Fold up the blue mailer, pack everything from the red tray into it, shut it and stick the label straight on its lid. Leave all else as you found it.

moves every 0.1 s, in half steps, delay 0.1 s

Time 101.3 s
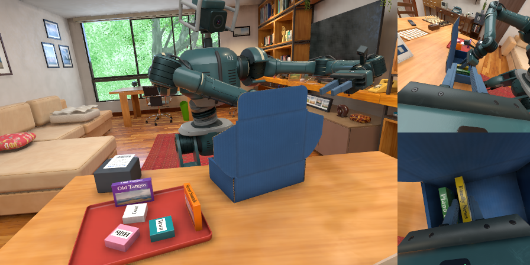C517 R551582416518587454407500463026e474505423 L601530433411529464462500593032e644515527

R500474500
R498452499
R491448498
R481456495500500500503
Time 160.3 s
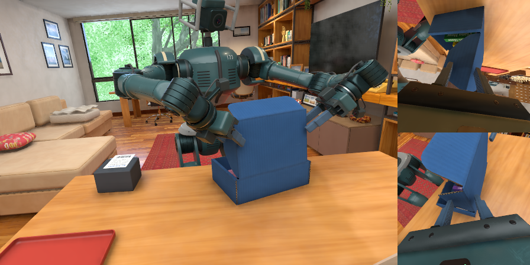C517 R520553393553564555572500430050e445511422 L573552413424565505492499400050e622531483

R500526536494500498500 L476528530496500499500
R491534537488500496505 L480536535490500497505
R486542534479500491500 L486542537479500494500
R484548530470500489509 L488544534470500489504
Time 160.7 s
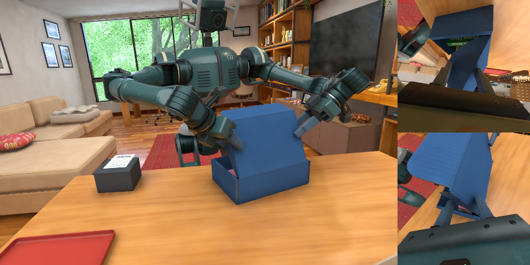C517 R518560401556567549572491431056e433513425 L568559420426567499492490401055e626536492

R484546523466500488500 L493548528467500487500
R486542514469500488500 L497544520470500489500
R489526507482500494500 L499528512482500494500
hold
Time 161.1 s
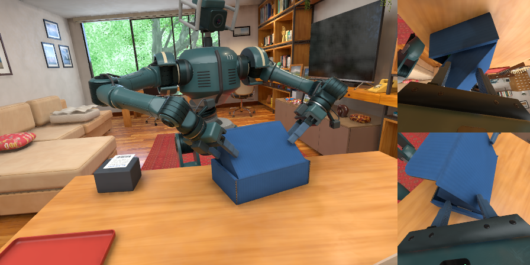C517 R516568405561571534570471435060e423515430 L567567424431571485491471405059e630539501

hold
hold
L518494506
L533484513502498497500
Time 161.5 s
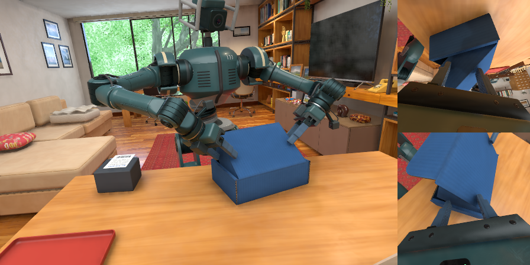C517 R515568405561571534570471435060e422515430 L569567425431571485490471405058e631539503

L529470518505490491500
L515454517508484483504
L504434521512478472500
L494420523516472464503
